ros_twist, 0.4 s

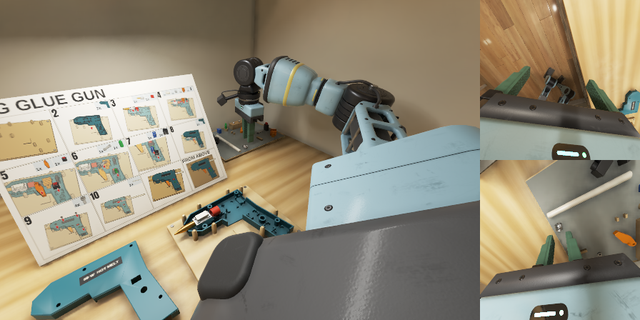R 379 -675 56, 0 -1 -100, 71 -70 0, 23. L 455 252 167, 0 0 -100, 41 -91 0, 110. Base. Head -70 34. Camera 197 -83 369, 28 -78 -55, -94 -34 0

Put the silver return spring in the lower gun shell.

right_twist: {linear: {x: 0.002, y: 0.000, z: -0.063}, angular: {x: 0.00, y: 0.00, z: -0.05}}
right_gripper: {position: 0.023}
left_twist: {linear: {x: 0.000, y: 0.000, z: 0.000}, angular: {x: 0.00, y: 0.00, z: 0.00}}
left_gripper: {position: 0.110}
cmd_vel: {linear: {x: 0.000, y: 0.000}, angular: {z: 0.000}}
head: {pan: 0.00, tilt: 0.00}
